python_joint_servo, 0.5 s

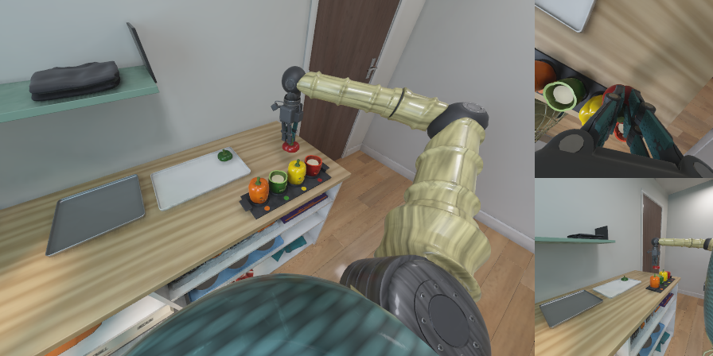R joints 109 72 78 108 -83 -94 18, 668 -453 997, 1 0 -100, 31 -95 1, 10. Torso joints 582. Base. Head -29 45. Camera 121 -41 1432, 61 -34 -71, -49 -87 0
arm.servo_j([1.907, 1.250, 1.365, 1.887, -1.444, -1.644, 0.317])
arm.gripper.move(0.010)
torso.move(0.582)
base.move(0.000, 0.000, 0.000)
head.move(-0.509, 0.793)

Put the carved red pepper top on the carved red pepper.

arm.servo_j([1.958, 1.448, 1.348, 1.998, -1.464, -1.698, -0.180])
arm.gripper.move(0.007)
